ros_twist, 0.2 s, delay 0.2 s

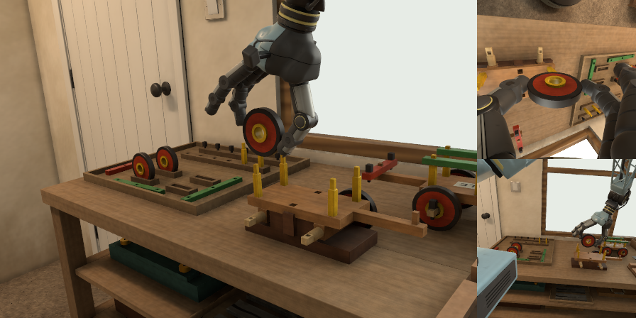R 614 -339 1035, -6 41 -91, -13 90 41, 77, tips 0 -54 176, 30 94 176, 0 47 178, -30 95 176. Camera 123 -890 1181, 60 76 -26, 77 -63 -6

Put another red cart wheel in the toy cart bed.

twist: {linear: {x: -0.051, y: -0.167, z: -0.204}, angular: {x: 0.13, y: -0.01, z: -0.04}}
gripper: {position: 0.062}
thumb: {thumb_x: 0.000, thumb_y: 0.000, thumb_z: 0.000}
index: {index_x: 0.000, index_y: 0.000, index_z: 0.000}
middle: {middle_x: 0.000, middle_y: 0.000, middle_z: 0.000}
ring: {ring_x: 0.000, ring_y: 0.000, ring_z: 0.000}
